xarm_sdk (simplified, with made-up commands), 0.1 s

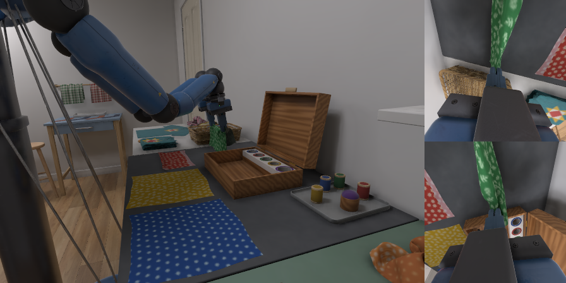R 620 69 137, 17 -3 -98, 97 -17 18, 2. L 648 236 136, 17 -2 -98, -97 17 -17, 2. Base. Camera 108 -828 332, 44 87 -24, 89 -46 -4
right.set_servo_cartesian([619.8, 68.8, 137.0, 169.8, 0.1, 80.3])
right.set_gripper_position(16)
left.set_servo_cartesian([647.9, 236.5, 136.0, -170.0, 0.4, -99.8])
left.set_gripper_position(16)
base.move(0.0, 0.0, 0.0)

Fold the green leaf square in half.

right.set_servo_cartesian([637.7, 66.5, 147.0, 167.5, 0.0, 80.3])
right.set_gripper_position(0)
left.set_servo_cartesian([665.8, 233.4, 145.5, -168.0, 0.2, -99.8])
left.set_gripper_position(10)
base.move(0.1, 0.0, 0.0)
